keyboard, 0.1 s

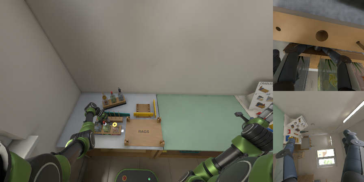R 634 461 263, 81 -4 59, -3 -100 -2, 126, tips 0 -75 146, 12 74 147, -12 74 147. L -296 949 418, 3 98 -21, 100 -1 7, 63, tips 0 19 147, 12 -19 148, -12 -103 128. Base. Camera 970, 0 75 66, 100 0 0

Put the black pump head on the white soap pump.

L> x8 thumb 0 -1 0 index 0 2 0
